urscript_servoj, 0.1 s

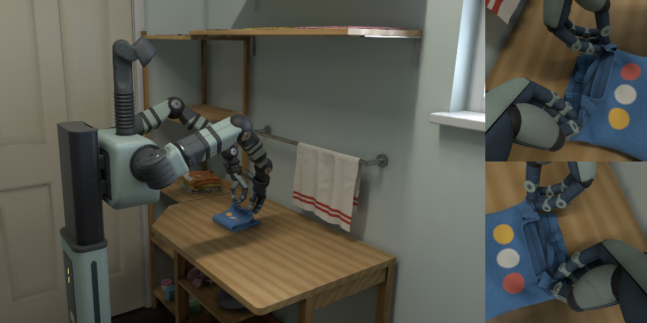R joints 116 8 32 80 17 -31 -32, 530 -55 72, -45 -2 -89, 74 54 -39, 0, tips 14 36 103, 18 48 105, 4 48 105, -11 42 102. L joints 117 8 30 81 14 -32 -29, 530 59 77, -46 0 -89, -75 53 39, 0, tips 14 -38 101, 17 -49 105, 3 -49 105, -11 -45 103. Torso joints 671. Base. Camera -489 -1493 726, 54 80 -25, 83 -56 1
servoj([2.0236, 0.1321, 0.5613, 1.4023, 0.2943, -0.5423, -0.5547]) # right
rq_move(255) # right
set_thumb([0.014, 0.036, 0.103]) # right
set_index([0.018, 0.048, 0.105]) # right
set_middle([0.004, 0.048, 0.105]) # right
set_ring([-0.011, 0.042, 0.102]) # right
servoj([2.0456, 0.1333, 0.5250, 1.4166, 0.2438, -0.5499, -0.5143]) # left
rq_move(255) # left
set_thumb([0.014, -0.038, 0.101]) # left
set_index([0.017, -0.049, 0.105]) # left
set_middle([0.003, -0.049, 0.105]) # left
set_ring([-0.011, -0.045, 0.103]) # left
set_torso([0.671])
set_base([0.000, 0.000, 0.0000])

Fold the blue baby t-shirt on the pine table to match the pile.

servoj([1.9765, 0.1106, 0.5528, 1.3125, 0.2907, -0.6133, -0.5616]) # right
set_thumb([0.015, 0.051, 0.095]) # right
set_index([0.017, 0.036, 0.100]) # right
set_middle([0.004, 0.041, 0.102]) # right
servoj([1.9970, 0.1102, 0.5196, 1.3263, 0.2418, -0.6201, -0.5169]) # left
set_thumb([0.015, -0.050, 0.095]) # left
set_index([0.017, -0.038, 0.100]) # left
set_middle([0.003, -0.044, 0.102]) # left
